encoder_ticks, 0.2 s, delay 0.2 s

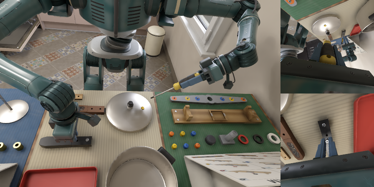R joints 74 34 -86 95 -104 86 -29, 470 -133 58, 0 0 -100, 100 0 0, 10. L joints 49 92 -57 120 -45 63 72, 333 254 192, 0 -76 -65, 85 -34 41, 31. Torso joints 410. Base. Camera 725 3 584, -64 16 -75, 8 99 13
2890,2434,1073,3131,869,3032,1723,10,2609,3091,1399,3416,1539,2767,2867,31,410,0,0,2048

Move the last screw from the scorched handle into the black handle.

2886,2429,1071,3128,864,3029,1725,0,2609,3091,1399,3416,1540,2767,2866,0,410,0,0,2048
